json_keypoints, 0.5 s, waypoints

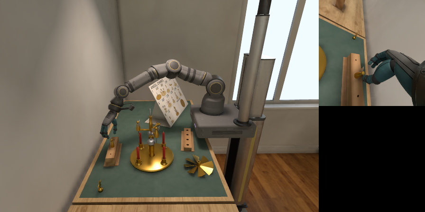R 618 241 925, 0 0 -100, 59 81 0, 34, tips 13 16 105, 21 62 105, 5 62 105. Base. Camera 364 1015 1414, 1 -92 -40, -100 -1 -1
{"arm": {"points": [618.2, 240.6, 1044.9, 601.8, 219.3, 924.9, 633.5, 262.7, 924.9], "thumb": [12.6, 16.0, 104.7], "index": [20.5, 62.2, 105.3], "middle": [4.9, 62.4, 105.1]}, "base": [0.0, 0.0, 0.000]}

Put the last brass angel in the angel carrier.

{"arm": {"points": [618.2, 240.6, 1011.2, 601.4, 219.7, 891.2, 635.8, 261.2, 891.2], "thumb": [13.2, 15.5, 104.7], "index": [20.5, 61.4, 105.2]}, "base": [-0.1, 0.1, 0.000]}
